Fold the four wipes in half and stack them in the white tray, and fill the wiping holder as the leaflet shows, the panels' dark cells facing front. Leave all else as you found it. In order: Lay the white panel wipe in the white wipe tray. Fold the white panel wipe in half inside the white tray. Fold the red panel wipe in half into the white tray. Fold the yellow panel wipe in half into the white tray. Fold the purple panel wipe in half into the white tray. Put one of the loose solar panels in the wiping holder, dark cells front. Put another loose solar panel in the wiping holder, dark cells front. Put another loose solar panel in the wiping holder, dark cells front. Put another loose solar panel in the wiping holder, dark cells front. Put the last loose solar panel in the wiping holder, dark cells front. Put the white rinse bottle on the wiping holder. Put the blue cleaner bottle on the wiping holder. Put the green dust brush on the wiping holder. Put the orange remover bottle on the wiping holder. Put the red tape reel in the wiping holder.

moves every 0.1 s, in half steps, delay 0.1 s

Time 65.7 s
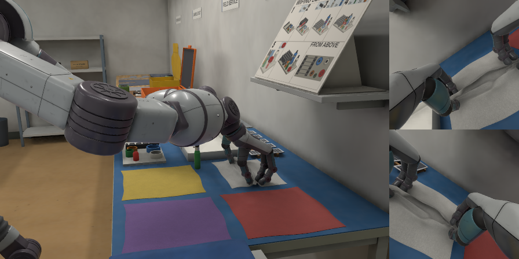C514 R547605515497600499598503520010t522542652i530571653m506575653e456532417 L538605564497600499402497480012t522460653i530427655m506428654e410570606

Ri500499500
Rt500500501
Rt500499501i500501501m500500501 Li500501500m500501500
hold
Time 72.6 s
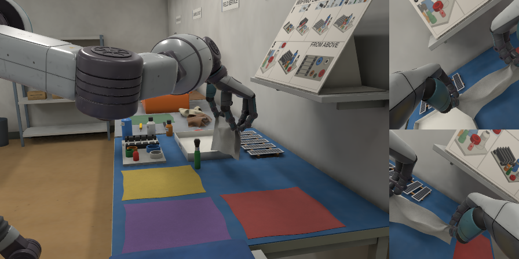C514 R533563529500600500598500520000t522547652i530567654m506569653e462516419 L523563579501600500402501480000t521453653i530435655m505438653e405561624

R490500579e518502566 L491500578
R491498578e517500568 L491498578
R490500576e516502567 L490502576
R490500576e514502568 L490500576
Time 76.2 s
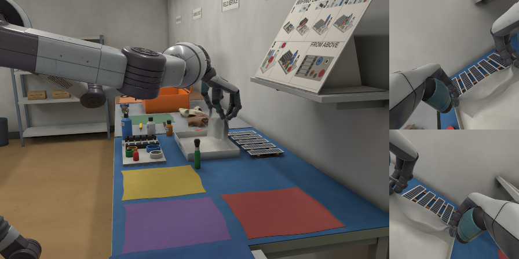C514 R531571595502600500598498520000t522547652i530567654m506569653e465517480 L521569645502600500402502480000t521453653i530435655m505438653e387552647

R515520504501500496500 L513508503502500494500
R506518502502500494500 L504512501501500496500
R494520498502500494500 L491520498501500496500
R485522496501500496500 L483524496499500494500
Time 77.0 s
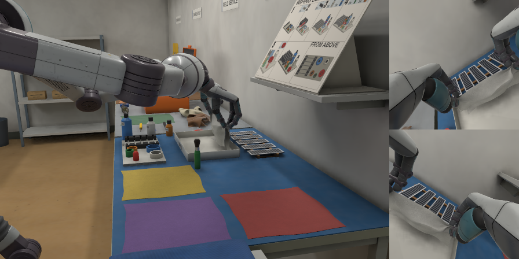C514 R531580595509600502598491520000t522547652i530567654m506569653e464523478 L520577645509600502402509480000t521453653i530435655m505438653e379558647

R483524496500500497500 L477526497500500497500
R483526496500500497500 L477526497500500497500
R480526496501500496500 L477528494501500496500
R480524496 L477526494
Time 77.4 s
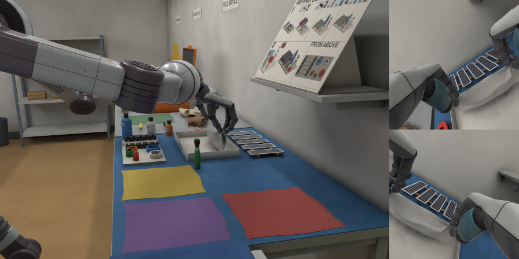C514 R528585595511599502597489519000t522547652i530567654m506569653e464526477 L516582644511599502403511480000t521453653i530435655m505438653e373560648

R481522495500500497500 L478526495500500497500
R480522496500500497500e499510489 L478524495500500497500
R478520495e499508489 L478522495500500497500
R478518495501500498500e497510487 L477520497500500497500
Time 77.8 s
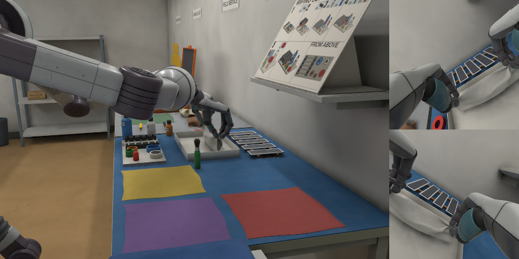C514 R524590594514599503597486519000t522547652i530567654m506569653e463530474 L511587643514599503403514480000t521453653i530435655m505438653e367563648

R478514495503500497500 L477518497
R477518494500500497500 L477522494501502498500
R477516497500500497500 L477522494503500497500
R477518497 L477520497500500497500
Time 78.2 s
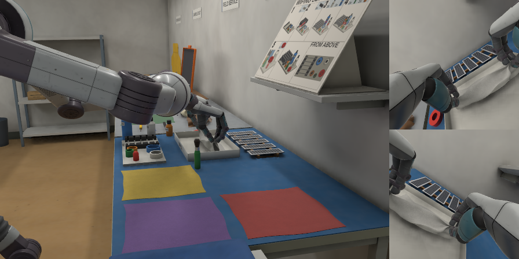C514 R518594592516599503597483519000t522547652i530567654m506569653e462533472 L506592642516599503403516481000t521453653i530435655m505438653e359566648

R475518495500500497500 L478520495500500497500
R478516495 L478520495
R477516497500500497500 L477522494500500497500
R478518495e498508493 L477520497500500497500
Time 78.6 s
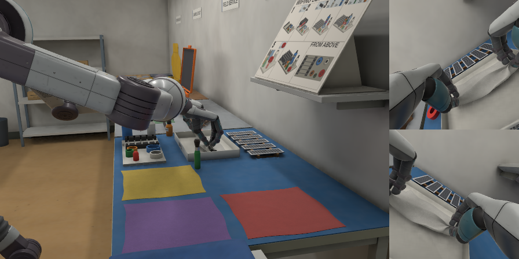C514 R514597592518598504596482519000t522547652i530567654m506569653e461536470 L501596641518598504404518481000t521453653i530435655m505438653e352567648

R477518494501500498500e498508493 L477520497e471502505
R478516495501500498500 L478518495501500498500e472500503
R481514498500500497500 L481516495501500498500e476502501
R487510497 L487512497
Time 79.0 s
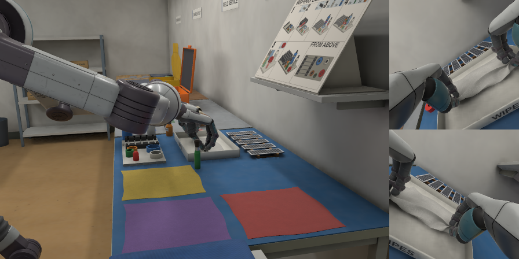C514 R509600591520598504596480519000t522547652i530567654m506569653e460537469 L497600640519598504404520481000t521453653i530435655m505438653e348568649

hold
R498502499
hold
hold
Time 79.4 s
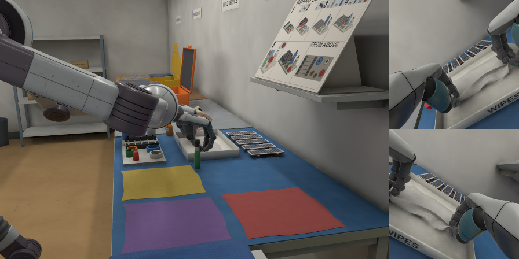C514 R508602590521598504596479519000t522547652i530567654m506569653e460539469 L495601640520598504404520481000t521453653i530435655m505438653e346568649

hold
R497502500 L498502499
R493504499 L496506499
R491506498 L494506498
R494506498 L496506499
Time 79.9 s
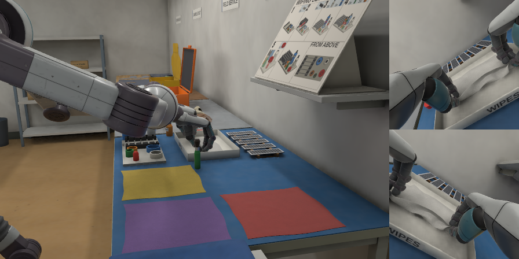C514 R507602590520598504596479519000t522547652i530567654m506569653e460539468 L494602640520598504404520481000t521453653i530435655m506438653e345568649

R496504499 L497504500
hold
hold
hold
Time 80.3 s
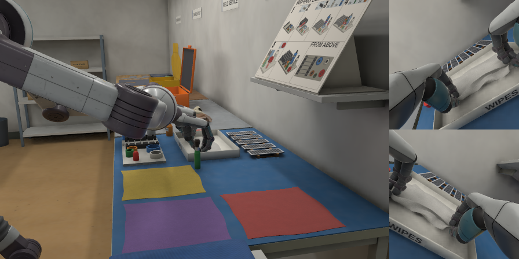C514 R506603590520598504596479519000t522547652i530567654m506569653e459540468 L494603640520598504404520481000t522453653i530435655m506438653e345568649

Rt500502499i500498499m500501500 Lt501494498i500504498m500499500
Rt500495501i500505501m500506501 Lt500502500i500495500m500491501
Rt500488501i500513501m500512501 Lt500511500i500486500m500482501
Rt500486502i500515501m500512501 Lt500514501i500483500m500481501
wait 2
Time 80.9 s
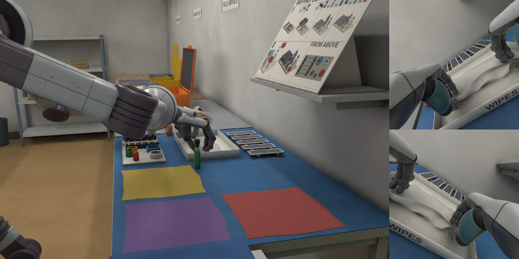C514 R506603590520598504596479519022t522537653i530579655m506580654e459540468 L494603640520598504404520481020t522462653i530422654m505422654e345568649

Rt500497500
hold
Rt499497500
hold
hold
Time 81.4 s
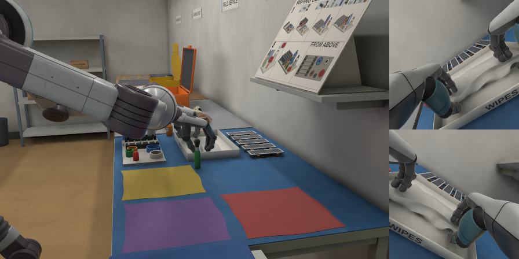C514 R506603590520598504596479519029t521533653i530583655m506583655e459539468 L494603640520598504404520481030t522467653i530417654m505417655e345568649

hold
R500496500t500494500i500503500m500504500 L500494500t500503500i500498500m500497500
R498490499500500503500t500489500i500507500m500507500 L497488500t500507500i500494500m500494500
R498482496t500489500i500509500m500510500 L496482502499500502500t500509500i500491500m500491500
R497474495499500504500t500495500 L496476502499500504500t500508500
R495466496498500506500e511478496 L497466503499500507500
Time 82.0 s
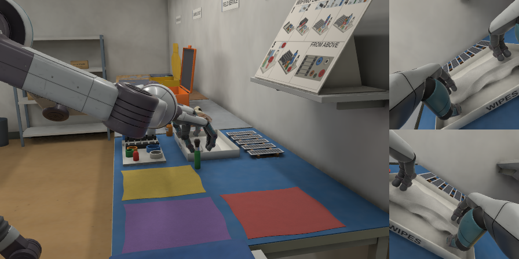C514 R506601590519598504596480519046t521524653i530590655m506590655e460539467 L493601640519598504404520481042t522473653i530411654m505411655e345567650

R496460499498500509500e511474499 L497460500498500509500
R494454501497500513500e512472502 L498454499497500513500
R494448501497500516500e512472504 L500450497497500516500
R496444502497500516500e511470506 L501444498497500516500
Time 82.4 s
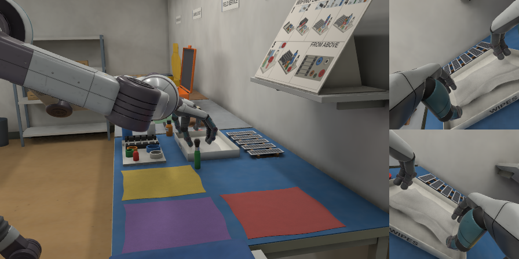C514 R504593589513599503597487519050t521522653i530593655m506594655e462534467 L493593640513599503403513480050t521477653i530407654m505407655e348563653

R496448502496500515500e509472508 L501446498497500516500
R496456502497500513500e509476508 L502454501497500513500
R496468502498500509500 L500470500497500510500
R499484502498500506500 L500484500
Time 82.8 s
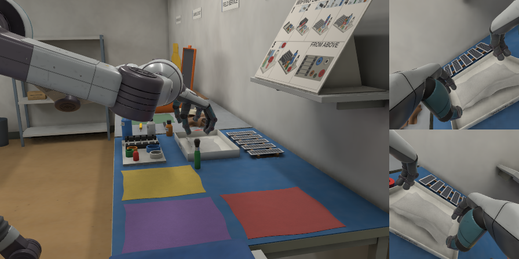C514 R503581589501600501598498519050t521522653i530593655m506594655e464528468 L492581640502600501402502480050t521477653i530407654m505407655e357557656

R502492501
hold
hold
L510508503495500503500
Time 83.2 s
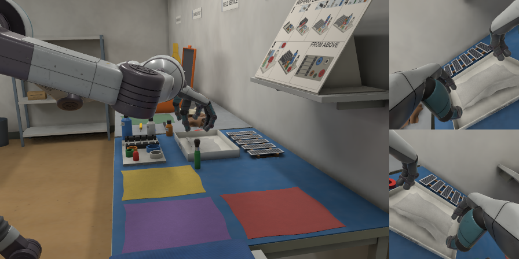C514 R502580590500600500598500519050t521522653i530593655m506594655e464527469 L492580640500600500402500480050t521477653i530407654m505407655e358557656

L519518508489500507500
L531530512481498511500
L537538517477498512500
R500500500 L542542518476498514500
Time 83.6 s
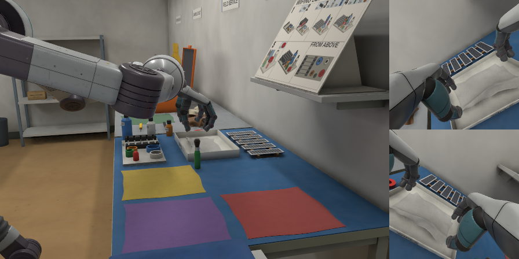C514 R502580589500600500598500519050t521522653i530593655m506594655e464527469 L496583641496600492402494480050t521477653i530407654m505407655e363558654

L539542519477498512500
L533538514481498511500
L524534509487498507500
L513528506493498502500
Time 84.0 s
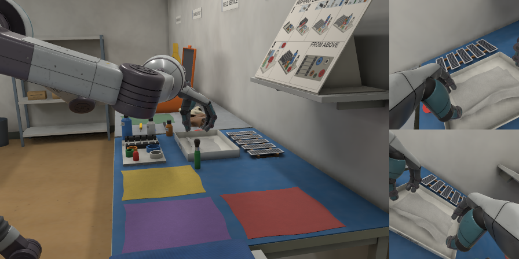C514 R502580590500600500598500519050t521522653i530593655m506594655e465527469 L504593643485595474404480481050t521477653i530407654m505407655e375559648

L506524502
L502522501
L500520500
L500516500
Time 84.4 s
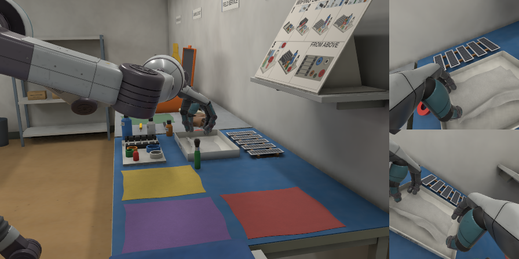C514 R502580590500600500598500519050t521522653i530593655m506594655e464527469 L505598644485595472404479481050t521477653i530407654m505407655e376561647

L502512501
hold
hold
L500500500
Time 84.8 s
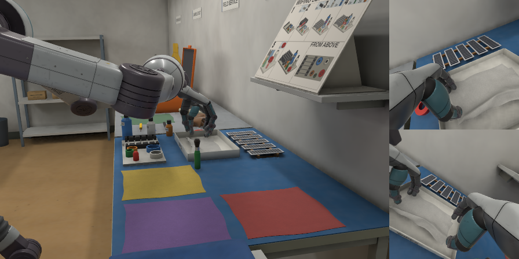C514 R502580590500600500598500519050t521522653i530593655m506594655e465527469 L505600644485595472404479481050t521477653i530407654m505407655e376561646

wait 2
L501504498
L501508498
L500510500
L500508500
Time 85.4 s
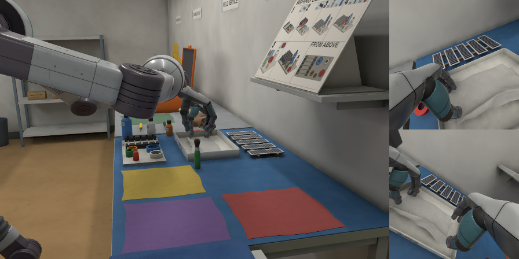C514 R502580589500600500598500519050t521522653i530593655m506594655e464527469 L505601644485595472404480481050t521477653i530407654m505407655e376561646

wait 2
L500504500
Lm501499500
L503504500
L506502499
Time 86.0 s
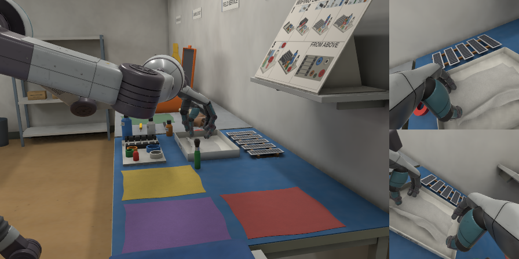C514 R502580589500600500598500519050t521522653i530593655m506594655e464527469 L506602644486595472404480481050t521477653i530407654m506408654e376562646

L508502499m500498501
L510502498
L510502498m499497501
L508502499m499497501
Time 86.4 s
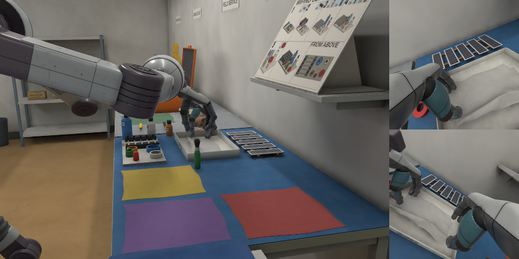C514 R502580589500600500598500519050t521522653i530593655m506594655e464527469 L507602644485595472404480481050t521478653i530407654m506408654e377561645

L508502499
L508502499m500496502
hold
hold
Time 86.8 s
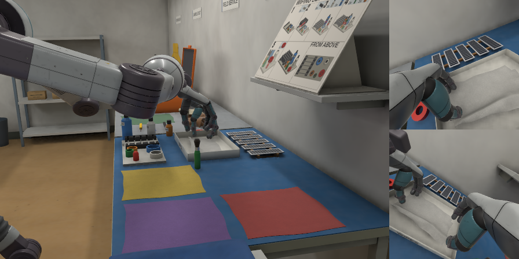C514 R502580589500600500598500519050t521522653i530593655m506594655e464527469 L509602643485595472404480481050t521478653i530407654m506408654e379561644

hold
R512510502505500504500 Lm500496501
R523520503508500509500 L502502501
R539534503513502516500 L502500501
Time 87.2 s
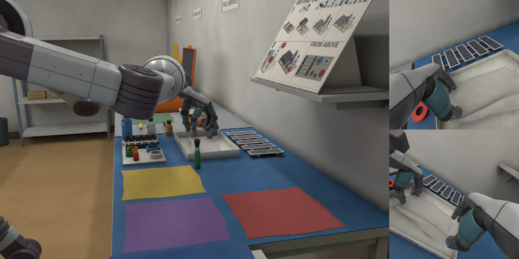C514 R504581590498600502598502519050t521522653i530593655m506594655e464528468 L509602643486595473404480481050t521478653i530407654m506407655e379561644

R549540506516502521500 L502498501
R555544506518502522500 L500498500
R552542506518502522500e490520502 L500496500
R542540506516502518500e492518504 L499496502
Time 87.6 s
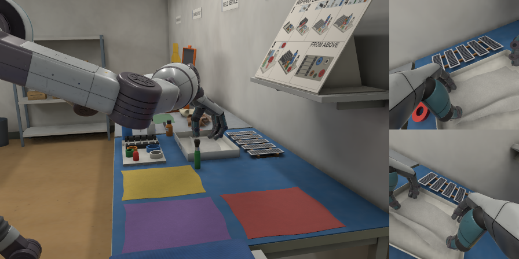C514 R514590592481597514597517519050t521522653i530593655m506594655e462534469 L509601643485595472404480481052t521478653i530407654m506404655e379561645

R533534504512502510500e492516504 L500496503m499500500
R517532501506502505500 L499498504m500502499
R510524500 Lm500503499
R504520501 L499498504
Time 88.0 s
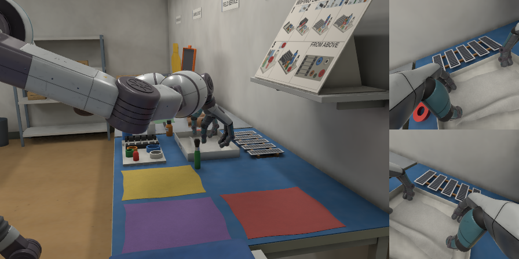C514 R519597592475595519596521519050t521522653i530593655m506594655e460537470 L509601644485595472404480481051t521478653i530407654m506406655e379560645

R502520501 L499500504
R503518500
R503516500 L499502502
R502512501 L500504500
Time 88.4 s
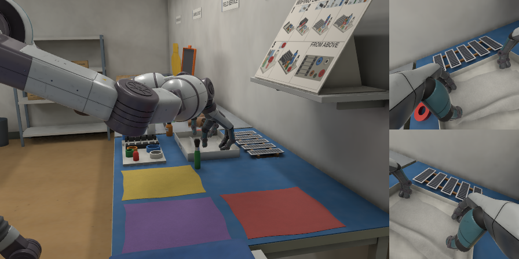C514 R519600592476595519596521519050t521522653i530593655m506594655e460538471 L509601645485595472404480481051t521478653i530407654m506407655e379560645

R499508502 L500504500
R500506500 L500506500
R500506500
R500506500 L500504500
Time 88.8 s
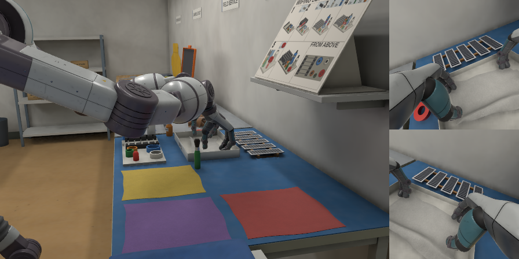C514 R519602593476595519596520519050t521522653i530593655m506593654e459539471 L509602645485595472404480481051t521478653i530407654m506407655e379561645

L500504500
R498506499m499500500
hold
Rm499501501
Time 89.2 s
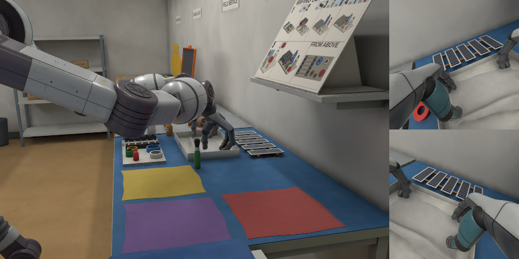C514 R519602593476595519596520519050t521522653i530593655m506592654e459539471 L509602645485595472404480481051t521478653i530407654m506407654e379561645

R500504500
hold
Rm500502501
Rm500503501
L502502501
R498504499
R494504498m500504502 L506502499
R493504497 L510502500m500499500
R493506497 L510502500
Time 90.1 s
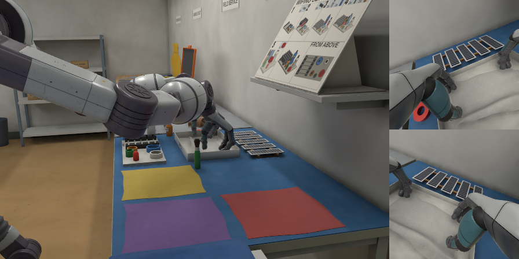C514 R519602592476595519596520519050t521522653i530593655m506594655e459539471 L509602645485595472404480481050t521478653i530407654m506408654e379561645

R494506495 L510502500
R492506494 L508502499m500498501
R492506494 L508502499
R491508495m500501500 L510502500
